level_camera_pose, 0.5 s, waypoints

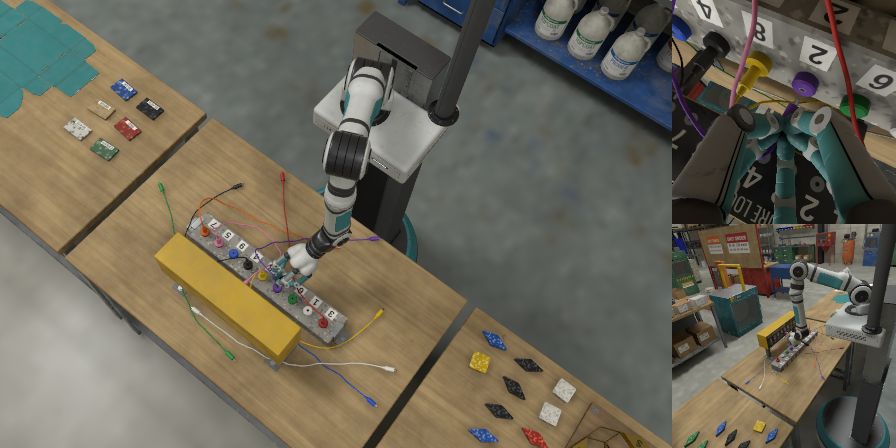R -65 1842 677, -64 69 -33, 26 -21 -94, 7, tips 0 -12 145, 9 -3 143, 7 9 144, -5 11 145, -11 -6 144. Base. Camera 1965, 5 90 42, 100 -6 0
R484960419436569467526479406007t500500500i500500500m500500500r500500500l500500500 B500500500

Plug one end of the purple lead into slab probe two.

R484964419436569466527479406000t500503498i495502497m497496498r503492496l505504497
